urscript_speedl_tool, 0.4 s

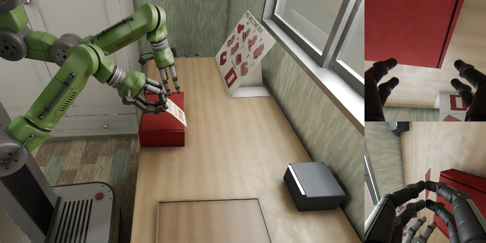R -61 452 616, 76 64 10, -64 77 -8, 0, tips 18 -5 146, 18 6 146, -18 6 146, -18 -6 146. L -40 496 815, 24 97 3, -12 0 99, 94, tips 18 55 147, 18 -55 147, -18 -55 146, -18 55 146. Base. Camera 646, 0 65 76, 100 0 0

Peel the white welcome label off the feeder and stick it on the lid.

speedl(in_tool([-0.003, 0.000, 0.000, 0.00, 0.00, 0.00]), a=5) # right
rq_move(255) # right
set_thumb([0.000, 0.000, 0.000]) # right
set_index([0.000, 0.000, 0.000]) # right
set_middle([0.000, 0.000, 0.000]) # right
set_ring([0.000, 0.000, 0.000]) # right
speedl(in_tool([0.000, 0.003, 0.001, 0.00, 0.00, 0.00]), a=5) # left
rq_move(63) # left
set_thumb([0.000, 0.000, 0.000]) # left
set_index([0.000, 0.000, 0.000]) # left
set_middle([0.000, 0.000, 0.000]) # left
set_ring([0.000, 0.000, 0.000]) # left
set_base([-0.017, 0.255, -0.197])
